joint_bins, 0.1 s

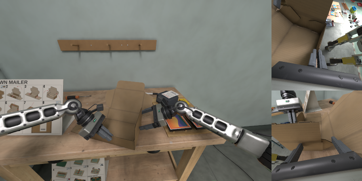R joints 50 45 -58 92 -69 47 -64, 506 -74 950, 20 86 -47, 98 -17 10, 97. L joints 79 48 -92 98 -60 59 -66, 423 91 936, -15 -65 -75, -98 21 1, 6. Torso joints 428. Base. Camera 130 -8 1330, 88 -7 -47, -8 -100 0

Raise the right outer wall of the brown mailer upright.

128 129 127 130 125 125 130 222 128 128 128 128 128 128 128 0 128 128 128 128
